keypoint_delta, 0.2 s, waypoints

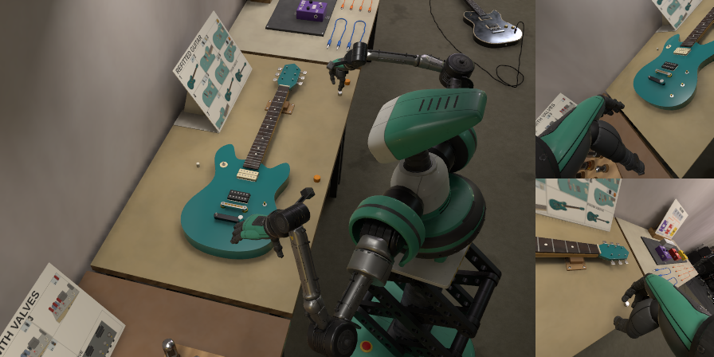R 225 1263 1636, 1 100 0, -43 0 90, 17, tips 15 24 124, 16 70 126, 6 43 74, -10 40 66, -21 39 60. L -50 1142 822, 0 100 0, 83 0 -55, 96, tips 15 12 123, 21 -106 124, 4 -106 125, -13 -107 122, -28 -104 102. Base. Camera 1400, -2 74 68, 100 3 0

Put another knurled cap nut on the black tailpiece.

R530520599505500510495500494t500501500i500500500m500500500r500500499l500500500 L500499500 B500500500
